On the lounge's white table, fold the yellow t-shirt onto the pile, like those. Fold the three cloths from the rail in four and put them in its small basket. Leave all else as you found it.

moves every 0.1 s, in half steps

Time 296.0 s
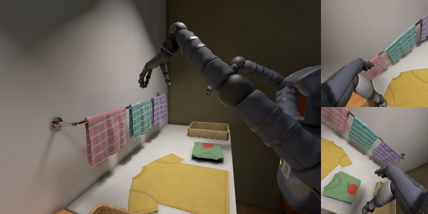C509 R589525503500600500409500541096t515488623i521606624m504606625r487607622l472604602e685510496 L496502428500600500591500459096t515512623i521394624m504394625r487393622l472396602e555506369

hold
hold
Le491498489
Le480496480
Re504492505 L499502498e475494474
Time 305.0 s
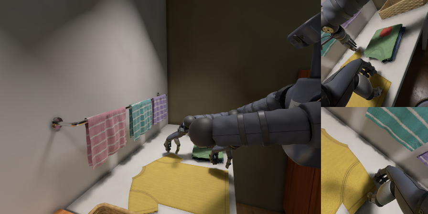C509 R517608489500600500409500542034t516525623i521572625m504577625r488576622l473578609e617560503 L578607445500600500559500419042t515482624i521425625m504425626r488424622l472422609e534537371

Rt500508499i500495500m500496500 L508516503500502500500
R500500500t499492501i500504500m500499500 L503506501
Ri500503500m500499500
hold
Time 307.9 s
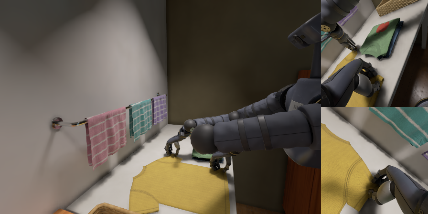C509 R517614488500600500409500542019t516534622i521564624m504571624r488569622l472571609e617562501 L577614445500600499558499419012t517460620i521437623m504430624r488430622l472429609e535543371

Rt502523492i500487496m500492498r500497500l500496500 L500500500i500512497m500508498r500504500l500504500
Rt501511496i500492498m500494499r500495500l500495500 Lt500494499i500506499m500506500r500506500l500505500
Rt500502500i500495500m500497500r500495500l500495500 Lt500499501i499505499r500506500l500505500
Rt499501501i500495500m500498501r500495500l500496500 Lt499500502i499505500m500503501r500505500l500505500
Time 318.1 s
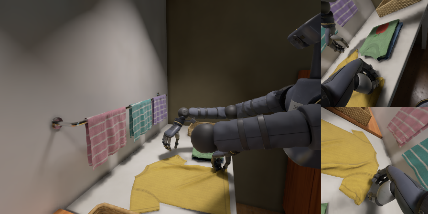C509 R516600483500600500419500442031t514524624i521570625m504570625r488571622l472572609e613553505 L578614446500600500558500419007t515462623i521441625m504440625r488441621l473440609e535543373

Lt500507501l500496500
Lt500506501i500497500m500495501r500496500l500496500
Lt500506500i500496500m500494500r500496500l500496500
Lt500506500m500494500
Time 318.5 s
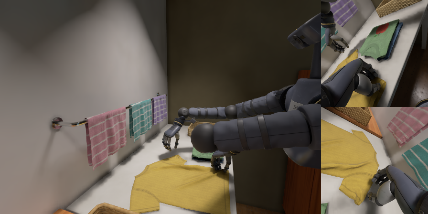C509 R516600483500600500419500442031t514524624i521570625m504570625r488571622l472572609e613553505 L578614446500600500558500419019t515470625i521437625m504436625r488436621l472434609e536543373

hold
Lt500507499i500496500m500493500r500496500l500496500
Lt500506500l500496500
Lt500508500i500495500m500492500r500494500l500494500
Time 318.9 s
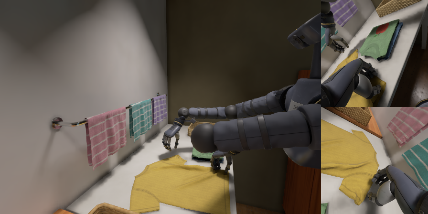C509 R516600483500600500419500442031t514524624i521570625m504570625r488571622l472572609e613553505 L578614446500600500558500419031t515477624i521432625m504430625r488432621l472430610e536543373

Lt500507500i500495500m500493501r500495500l500495500
Lt501506500
hold
Lt501496500i500502500m500499500r500504500l500504500
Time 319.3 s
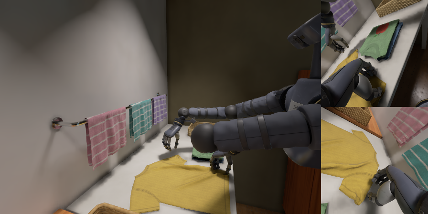C509 R516600483500600500419500442031t514524624i521570625m504570625r488571622l472572609e613553505 L578614446500600500558500419042t515483624i521428625m504424625r488427621l472425610e536543373

Lt501488499i500505499m500502499
Lt501481497i500509498m500505499
Lt501480496i500510498m500506499
Lt500490498i500505499m500504500r500502500l501502500
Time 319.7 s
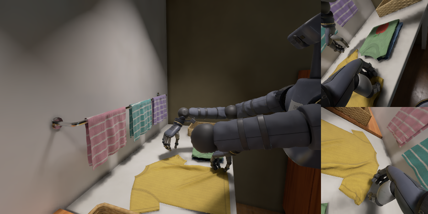C509 R516600483500600500419500442031t514524624i521570625m504570625r488571622l472572609e613553505 L578614446500600500558500419019t516466622i521436624m504428624r488431621l472429610e535543373

L500492500500506500500t500500501i500501500m500502500r500503500l501503500
L500484500500512500500t499506502i500499501m500501500r500504500l500504500
L497476499500522500500t499506502i500498501r500504500l500504500
L496472500500530500500t499512502i500492502m500499501r500494500l500494500
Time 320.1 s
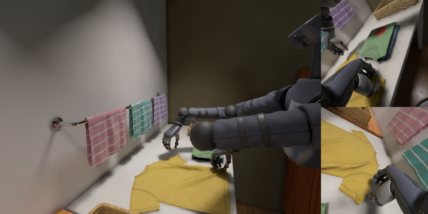C509 R516600483500600500419500442031t514524624i521570625m504570625r488571622l472572609e613553505 L578611446500600500551500414018t515467623i521437624m504430624r488435621l472433610e534540371

L498476501500534500500t500512502i500491501m500498501r500492500l500492500e484460483
L500486500500534500500t500508501i500494501m500499501r500494500l500494499e487464486
L500492500500534500500t500504500m500499500r500497500l500497499
L498494501500534500500t500501500r500499500l500499500
